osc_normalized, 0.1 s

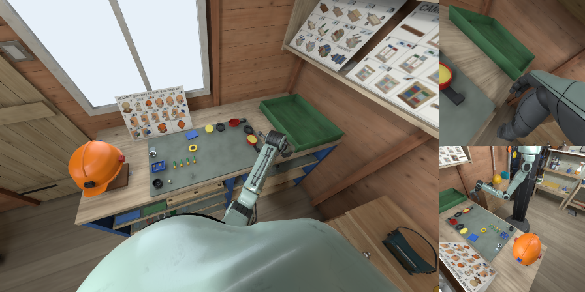R 281 -591 88, 1 0 -100, -11 -99 0, 86, tips 19 3 149, 30 108 150, 8 109 150, -14 49 80. Base. Head -36 52. Camera 89 -44 780, 50 -36 -78, -59 -81 0

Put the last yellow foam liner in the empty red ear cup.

[0.000, 0.000, 0.000, 0.000, 0.000, 0.000, -0.50, 0.000, 0.000, 0.000, 0.000, 0.000, 0.000, 0.000, 0.000, 0.000, 0.000, 0.000, 0.000, 0.144, 0.000, -0.009, 0.000, 0.000]
